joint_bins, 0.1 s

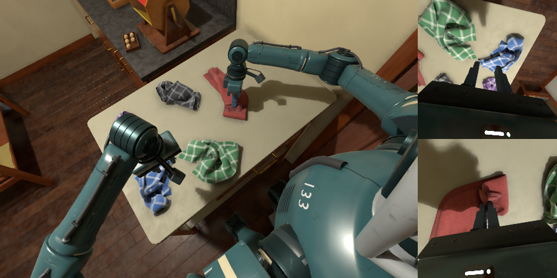R joints 68 25 -69 73 84 -95 1, 508 -107 857, -20 19 -96, -67 69 27, 5. L joints 85 60 -68 125 93 -104 65, 377 232 1014, 10 0 -99, 0 100 0, 35. Torso joints 367. Base. Camera 146 188 1505, 41 -17 -90, -56 -83 -9

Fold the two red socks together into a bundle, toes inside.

128 128 128 128 128 128 127 35 128 128 128 128 128 128 128 80 128 128 128 128
